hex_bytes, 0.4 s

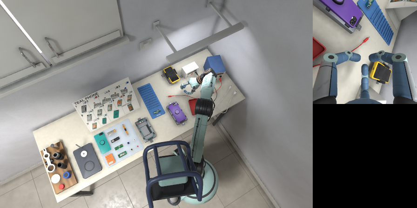R 225 1500 747, -68 72 -11, -48 -33 81, 22, tips 0 -19 133, 16 10 133, -17 10 133. Base. Camera 1596, 1 92 38, 100 -1 0

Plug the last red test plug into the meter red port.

8EB892A7DA2683B542D82800800800800800800800800800800800800
